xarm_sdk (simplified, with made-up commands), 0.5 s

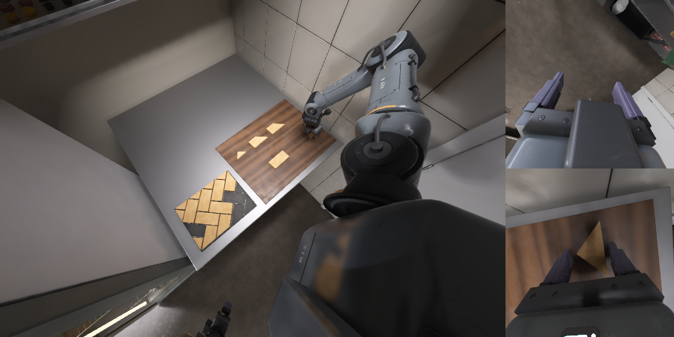R 129 -715 40, -17 -40 -90, -92 39 0, 67. L 170 250 37, 0 0 -100, 0 -100 0, 94. Base. Head -64 67. Camera 185 -52 841, 17 -35 -92, -90 -43 0
right.set_servo_cartesian([128.6, -715.0, 39.9, -180.0, -25.6, -112.8])
right.set_gripper_position(603)
left.set_servo_cartesian([169.9, 250.0, 36.9, -180.0, 0.0, 0.0])
left.set_gripper_position(850)
base.move(0.0, 0.0, 0.0)
head.move(-64.2, 67.0)

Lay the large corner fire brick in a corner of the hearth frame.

right.set_servo_cartesian([128.2, -715.3, 40.1, -180.0, -25.5, -112.8])
right.set_gripper_position(377)
left.set_servo_cartesian([169.6, 249.5, 36.7, -180.0, 0.0, 0.0])
head.move(-64.1, 67.0)
